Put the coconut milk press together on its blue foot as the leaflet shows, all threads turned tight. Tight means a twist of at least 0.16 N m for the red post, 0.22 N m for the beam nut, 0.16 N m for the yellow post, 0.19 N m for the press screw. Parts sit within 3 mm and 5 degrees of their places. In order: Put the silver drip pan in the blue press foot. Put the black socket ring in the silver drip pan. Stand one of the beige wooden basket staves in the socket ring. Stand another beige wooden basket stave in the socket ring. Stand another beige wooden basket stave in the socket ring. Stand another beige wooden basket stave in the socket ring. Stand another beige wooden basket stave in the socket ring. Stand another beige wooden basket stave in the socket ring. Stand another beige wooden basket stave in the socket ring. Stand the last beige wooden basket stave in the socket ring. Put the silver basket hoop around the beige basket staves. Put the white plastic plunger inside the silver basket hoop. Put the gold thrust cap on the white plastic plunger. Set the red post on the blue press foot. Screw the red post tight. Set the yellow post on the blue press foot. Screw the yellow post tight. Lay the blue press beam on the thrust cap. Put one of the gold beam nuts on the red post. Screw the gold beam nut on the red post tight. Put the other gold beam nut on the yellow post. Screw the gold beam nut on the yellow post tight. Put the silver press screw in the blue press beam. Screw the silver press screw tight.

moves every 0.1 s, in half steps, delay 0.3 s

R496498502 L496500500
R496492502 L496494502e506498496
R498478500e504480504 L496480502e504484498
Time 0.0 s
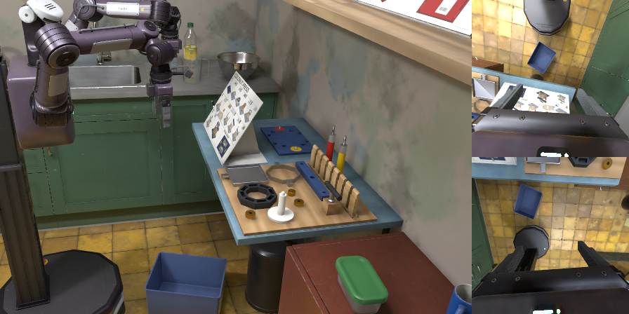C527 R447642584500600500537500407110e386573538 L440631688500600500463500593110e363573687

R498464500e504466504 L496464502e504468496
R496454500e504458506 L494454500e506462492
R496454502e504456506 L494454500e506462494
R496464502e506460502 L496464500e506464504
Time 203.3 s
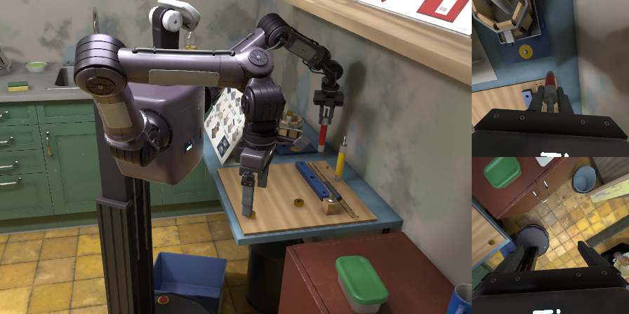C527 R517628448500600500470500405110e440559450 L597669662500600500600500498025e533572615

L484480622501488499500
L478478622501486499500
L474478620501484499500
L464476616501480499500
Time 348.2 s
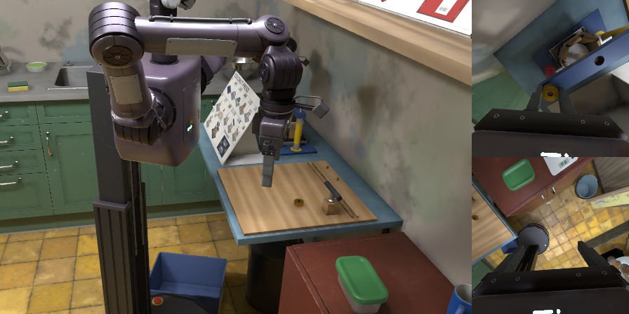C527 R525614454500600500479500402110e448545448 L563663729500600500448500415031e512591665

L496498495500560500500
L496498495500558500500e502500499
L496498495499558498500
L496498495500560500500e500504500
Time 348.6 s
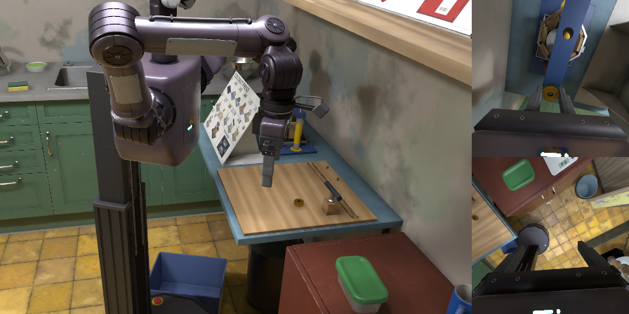C527 R525614454500600500479500402110e448545448 L562663729500600500407500464031e512592665

L495498497500562500500e503498497
L496498498500562500500
L496498498502558499500e500504500
L497498497502536499500
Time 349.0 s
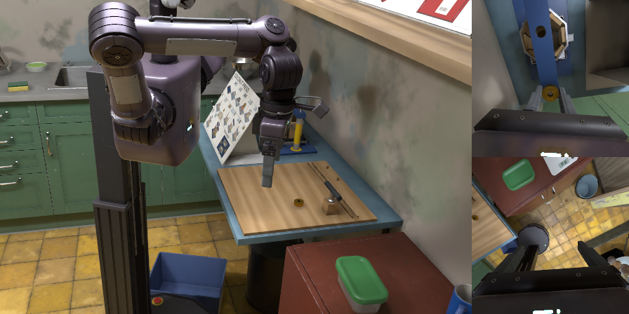C527 R525614454500600500479500402110e448545448 L563663729500600500400500506033e512592665

L496498495500514500500
hold
hold
L497498497500518500500e502500499
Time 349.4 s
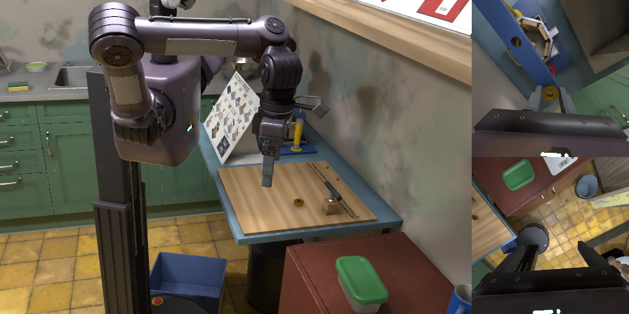C527 R524614454500600500479500402110e448545449 L563663729500600500409500542033e512592665

L497498497500532500500e503496497
L497498497500522500500
hold
hold
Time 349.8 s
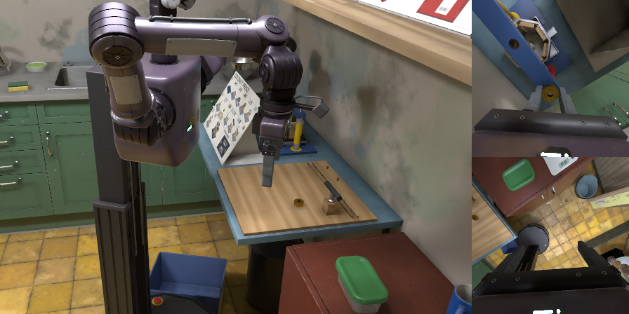C527 R525614454500600500479500402110e448545449 L562663729500600500413500548033e512592665

hold
hold
L496498498502518499500
L496498498502532499500
L497498497500522500500
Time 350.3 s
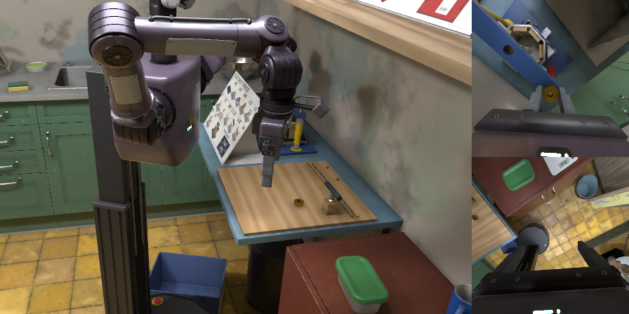C527 R524614454500600500479500402110e448545448 L562663729500600500418500557032e512592665

hold
hold
hold
hold
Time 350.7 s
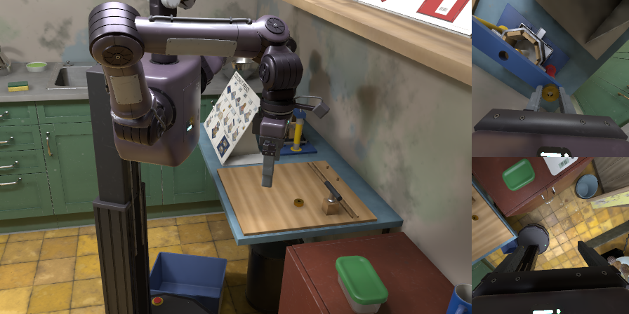C527 R525614454500600500479500402110e448545448 L563663729500600500426500568031e512593665

L496498495500504500514
hold
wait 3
L496496498
L496482498
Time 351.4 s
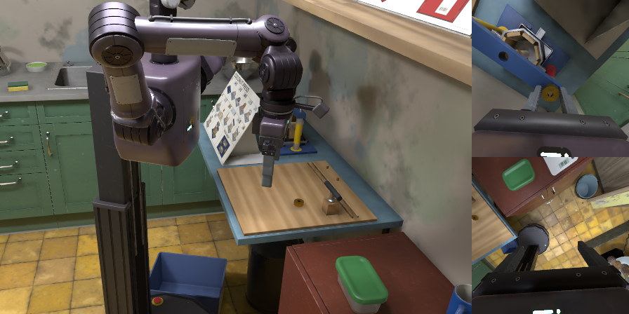C527 R525614454500600500479500402110e448545448 L563663729500600500427500568043e512593665

L495454497
L490430488e495456491
L483416473e500432479
L476416465e504420468
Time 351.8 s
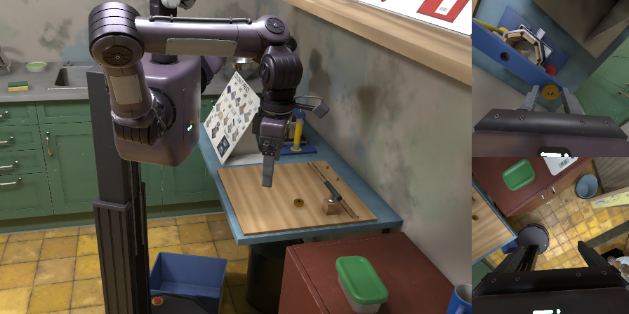C527 R525614454500600500479500402110e448545448 L563661729500600500428500569045e511592665

L472426463e505420459
L474450469e504440465
L483478483e503472479
L489496493
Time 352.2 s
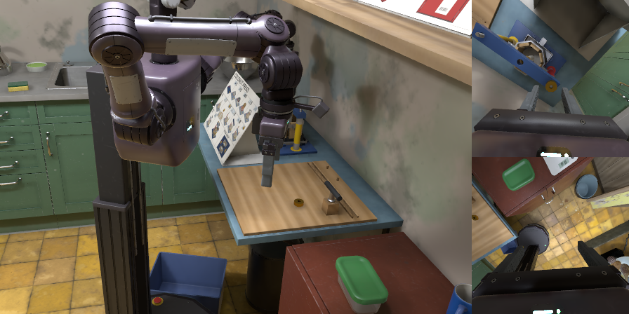C527 R524614454500600500479500402110e448545448 L559643724500600500428500569045e511578661

hold
hold
hold
hold
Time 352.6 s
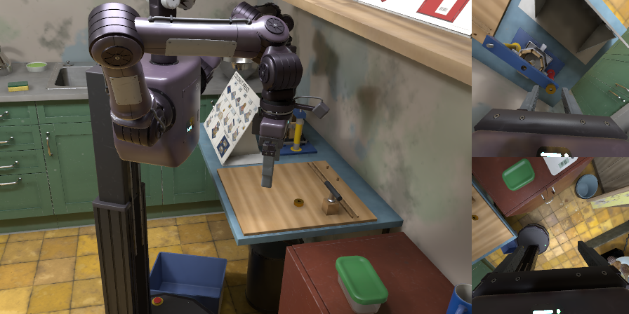C527 R525614454500600500479500402110e448545449 L556639721500600500428500569045e512570655

hold
hold
B498499492
B494498478
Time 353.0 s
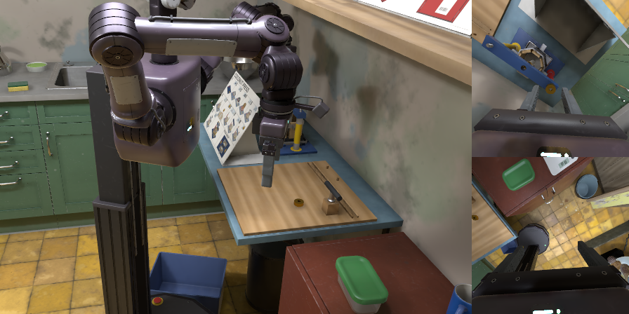C527 R525614454500600500479500402110e448545449 L556639721500600500428500569045e512569655

B490496463
B486495451
L493494493 B483494441
B481493434
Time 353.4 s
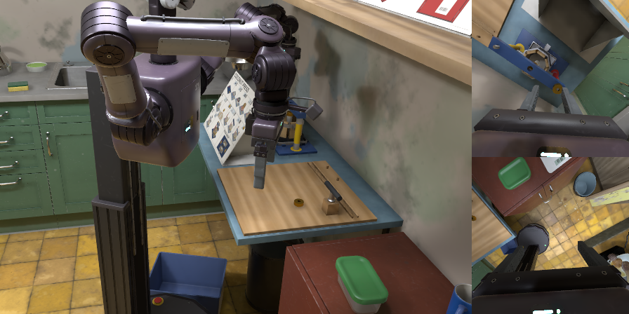C527 R519614451500600500474500403110e444545448 L563640716500600500431500572045e514569653

B480493431
B480494432
B482494435
B484494442
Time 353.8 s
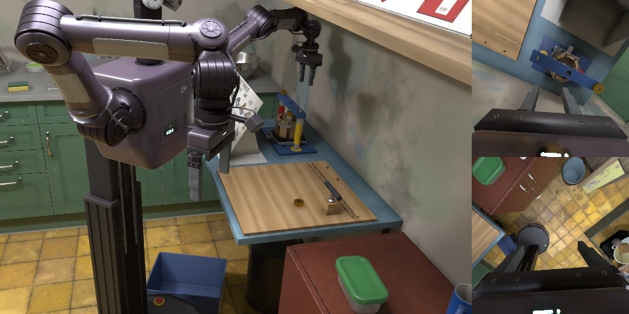C527 R489614436500600500456500410110e417545449 L582639688500600500446500584045e523569637

B487495452
B490497465
B494498479
hold
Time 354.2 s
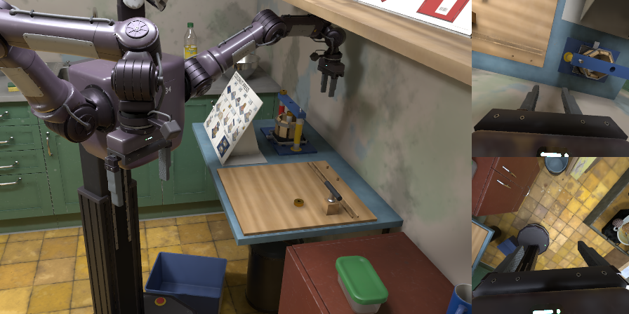C527 R458614429500600500440500420110e389545455 L598639659500600500463500593045e530570619

L499500502498500499500
hold
hold
hold
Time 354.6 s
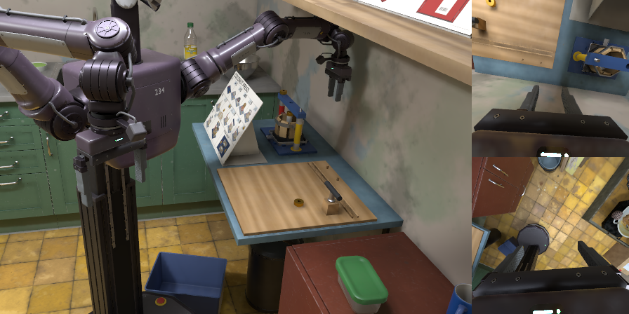C527 R449614428500600500436500423110e379545459 L601639650500600500468500595045e531570612

hold
R496506500e507506499 L494504500e501510503
R497520501e507520499 L497520501e501526503
R500536500e505534498 L498538499e502540501
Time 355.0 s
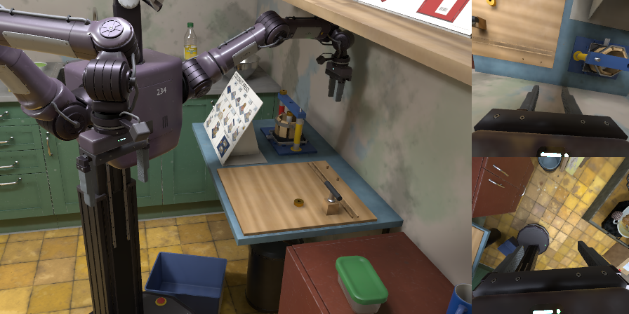C527 R450614428500600500436500423110e379545459 L601639650500600500468500595045e531569612

R498546499e503542497 L498546499e503546497
R496550498e502544494 L496548498e503546497
R494546500e502542496 L494542500e503544499
R496534500e506536502 L494530500e498540504
